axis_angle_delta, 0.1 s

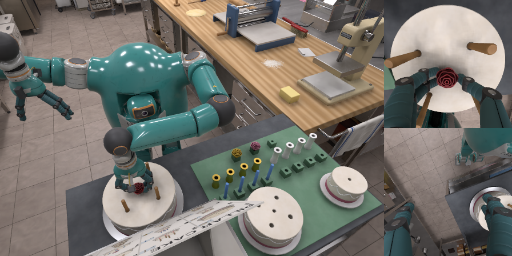R 261 -278 297, 0 0 -100, 0 100 0, 126, tips 0 -75 146, 12 74 147, -12 74 147. L 449 3 121, -2 1 -100, 15 -99 -1, 31, tips 0 24 145, 12 -24 147, -12 -24 147. Base. Camera 854 168 786, -71 4 -71, 8 100 -2

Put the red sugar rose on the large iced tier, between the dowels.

right position: 0.0 0.0 0.0
left position: 0.0 0.0 -0.2; gripper: 1.6; thumb: 0.0 -1.0 -0.3; index: 0.0 0.8 -0.2; middle: 0.0 0.9 -0.2
